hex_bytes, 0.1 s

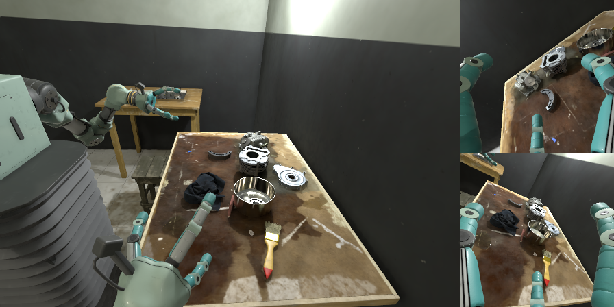R -64 304 250, 20 7 98, 98 2 -20, 142, tips 0 -82 147, 71 41 147, -71 41 147. L -223 293 848, 98 15 -11, -12 4 -99, 125, tips 0 71 147, 61 -35 147, -61 -35 147. Camera 556, 3 51 86, 100 -5 0

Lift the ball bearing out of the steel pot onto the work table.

8008008008008008000008008008008008008008008008007F98959027F17538093B18007EC7FF7CE8227FE8258167FE
